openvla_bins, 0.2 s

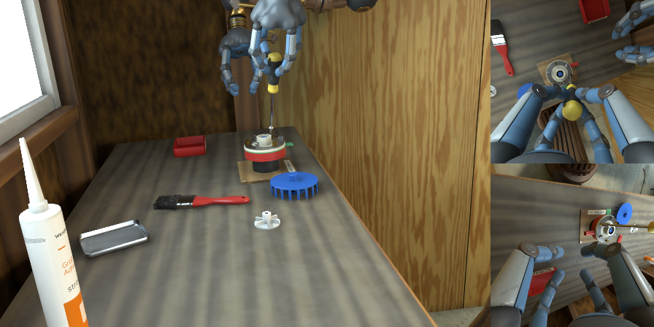R -4 -230 1416, 10 99 -11, -68 -1 -73, 53, tips 0 -36 178, 37 0 179, 0 36 179, -36 0 179. L 73 -246 1189, -5 83 55, -50 -50 71, 26, tips 0 22 178, 21 0 177, 0 -23 177, -21 0 177. Base. Camera 1383, -9 -94 -32

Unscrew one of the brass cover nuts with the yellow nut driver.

128 128 128 128 128 128 69 128 128 128 128 128 128 128 128 128 128 128 128 123 124 136 116 107 110 14 128 128 128 128 128 128 128 128 128 128 128 128 128 128 128
